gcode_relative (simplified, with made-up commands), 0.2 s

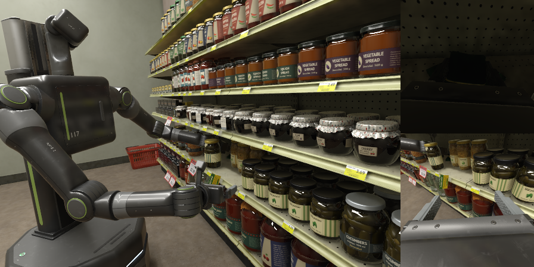R 591 73 90, 3 98 -21, 100 -3 0, 110. L 488 736 50, 76 56 -34, 59 -81 0, 69. Camera 869 -651 411, -40 90 -17, 92 39 -8

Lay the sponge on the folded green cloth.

T2 G91 G1 X-0.3 Y0.7 Z-6.8 A-1.5 B1.9 C0.0 S68.0
